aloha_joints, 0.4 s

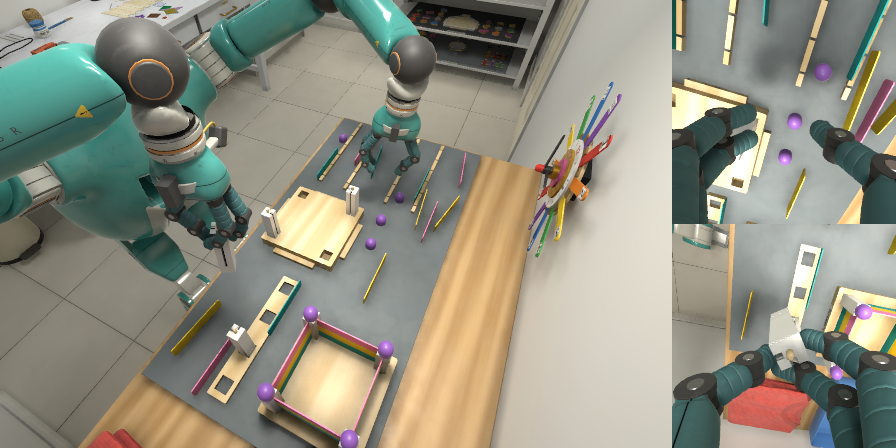R joints 156 65 -94 94 123 -102 42, 477 -149 271, 1 -7 -100, 94 33 -1, 3, tips 0 -12 144, 12 19 147, -12 -3 143. L joints 147 65 -113 80 -56 87 54, 568 224 144, -10 -2 -100, 95 30 -10, 42, tips 0 30 146, 12 -30 147, -12 -29 146. Torso joints 344. Camera 774 -295 651, -34 51 -79, 85 52 -3
[2.565, 1.134, -1.971, 1.401, -0.969, 1.514, 0.940, 0.33, 0.000, 0.030, 0.146, 0.012, -0.030, 0.147, -0.012, -0.029, 0.146, 2.722, 1.135, -1.632, 1.640, 2.145, -1.779, 0.727, 0.02, 0.000, -0.012, 0.144, 0.012, 0.019, 0.147, -0.012, -0.003, 0.143, 0.344]

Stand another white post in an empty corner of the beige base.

[2.420, 1.158, -1.964, 1.177, -1.027, 1.519, 0.550, 0.34, 0.000, 0.031, 0.146, 0.012, -0.029, 0.147, -0.012, -0.028, 0.147, 2.735, 0.906, -1.570, 1.639, 2.173, -1.720, 0.665, 0.00, 0.000, 0.003, 0.137, 0.012, 0.000, 0.139, -0.012, -0.003, 0.144, 0.344]
